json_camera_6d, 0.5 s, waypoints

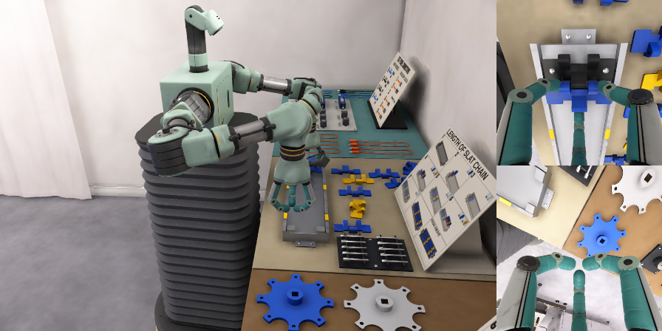R 110 110 1076, 4 89 45, -13 46 -88, 12, tips 0 -14 133, 12 7 133, -12 7 133. L 222 2 1621, 4 87 49, 92 -22 31, 58, tips 0 38 146, 35 -19 147, -29 -17 146. Base. Camera 807, -4 -89 -45
{"right": {"position": [0.110, 0.110, 1.076], "rotation": [0.991, 0.028, -0.131, -0.130, 0.455, -0.881], "gripper": 0.012, "thumb": [0.000, -0.014, 0.133], "index": [0.012, 0.007, 0.133], "middle": [-0.012, 0.007, 0.133]}, "left": {"position": [0.222, 0.002, 1.621], "rotation": [-0.381, -0.438, 0.814, 0.923, -0.223, 0.313], "gripper": 0.058, "thumb": [0.000, 0.038, 0.146], "index": [0.035, -0.019, 0.147], "middle": [-0.029, -0.017, 0.146]}, "base": [0.000, 0.000, 0.000]}

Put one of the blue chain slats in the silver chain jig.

{"right": {"position": [0.110, 0.110, 1.076], "rotation": [0.991, 0.028, -0.131, -0.130, 0.455, -0.881], "gripper": 0.012, "thumb": [0.000, -0.014, 0.133], "index": [0.012, 0.007, 0.133], "middle": [-0.012, 0.007, 0.133]}, "left": {"position": [0.222, 0.013, 1.626], "rotation": [-0.382, -0.438, 0.814, 0.923, -0.223, 0.313], "gripper": 0.043, "thumb": [0.001, 0.026, 0.143], "index": [0.019, -0.004, 0.141], "middle": [-0.022, -0.015, 0.145]}, "base": [0.000, 0.000, 0.000]}
